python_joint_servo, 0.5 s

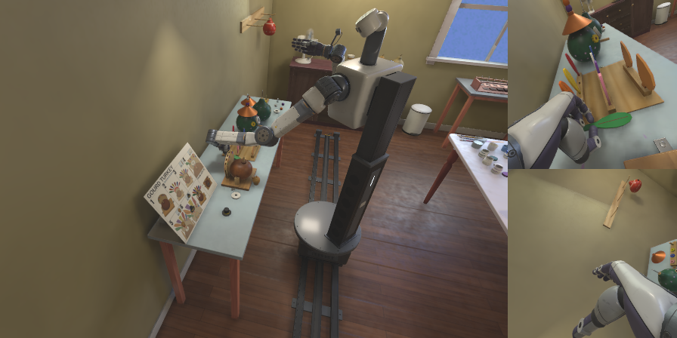R joints 51 12 -40 140 3 -83 138, 469 33 1333, 42 89 16, 90 -41 -11, 96, tips 15 -12 123, 21 106 124, 4 106 125, -13 107 122, -28 104 102. L joints 26 37 1 42 74 -78 -72, 509 466 732, -17 -20 -96, -76 65 0, 0, tips 18 -35 106, 19 -56 108, 7 -44 68, -10 -41 60, -21 -40 54. Torso joints 742. Base. Camera -652 1171 1708, 62 -48 -63, -59 -81 4
right.servo_j([0.890, 0.203, -0.700, 2.448, 0.060, -1.451, 2.401])
right.gripper.move(0.096)
right.move_thumb(0.015, -0.012, 0.123)
right.move_index(0.021, 0.106, 0.124)
right.move_middle(0.004, 0.106, 0.125)
right.move_ring(-0.013, 0.107, 0.122)
right.move_little(-0.028, 0.104, 0.102)
left.servo_j([0.450, 0.648, 0.018, 0.738, 1.292, -1.365, -1.261])
left.gripper.move(0.000)
left.move_thumb(0.018, -0.035, 0.106)
left.move_index(0.019, -0.056, 0.108)
left.move_middle(0.007, -0.044, 0.068)
left.move_ring(-0.010, -0.041, 0.060)
left.move_little(-0.021, -0.040, 0.054)
torso.move(0.742)
base.move(0.000, 0.000, 0.000)

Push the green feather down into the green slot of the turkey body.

left.servo_j([0.404, 0.682, 0.039, 0.885, 1.304, -1.413, -1.157])
left.move_thumb(0.018, -0.037, 0.105)
left.move_index(0.019, -0.054, 0.107)
left.move_middle(0.007, -0.044, 0.067)
left.move_little(-0.021, -0.040, 0.055)
